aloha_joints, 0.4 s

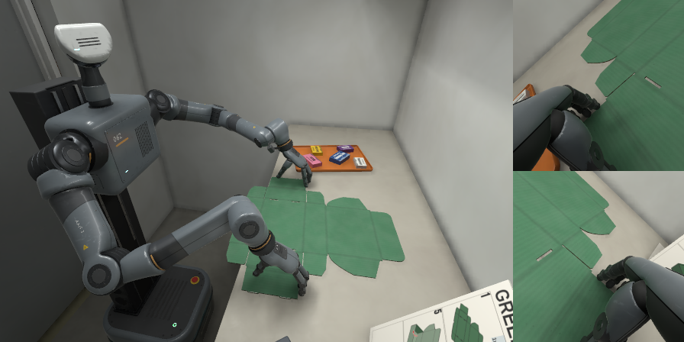R joints 29 31 -19 98 29 -86 24, 631 -229 875, -14 0 -99, 99 8 -14, 96, tips 17 -13 122, 29 106 123, 6 106 125, -18 107 121. L joints 39 58 -43 102 50 -70 42, 628 240 875, -15 0 -99, -99 8 15, 96, tips 17 13 122, 29 -106 123, 6 -106 125, -18 -107 121. Torso joints 622. Base. Camera 678 -671 1483, -18 83 -53, 98 20 -3
[0.688, 1.006, -0.754, 1.778, 0.878, -1.216, 0.726, 1.00, 0.017, 0.013, 0.122, 0.029, -0.106, 0.123, 0.006, -0.106, 0.125, -0.018, -0.107, 0.121, 0.507, 0.540, -0.327, 1.702, 0.509, -1.499, 0.425, 1.00, 0.017, -0.013, 0.122, 0.029, 0.106, 0.123, 0.006, 0.106, 0.125, -0.018, 0.107, 0.121, 0.622, 0.000, 0.000, 0.000]

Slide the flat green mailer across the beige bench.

[0.595, 1.101, -0.731, 1.953, 0.869, -1.231, 0.816, 1.00, 0.017, 0.013, 0.122, 0.029, -0.106, 0.123, 0.006, -0.106, 0.125, -0.018, -0.107, 0.121, 0.399, 0.561, -0.304, 1.858, 0.506, -1.549, 0.439, 1.00, 0.017, -0.013, 0.122, 0.029, 0.106, 0.124, 0.006, 0.105, 0.125, -0.018, 0.107, 0.121, 0.622, 0.000, 0.000, 0.000]
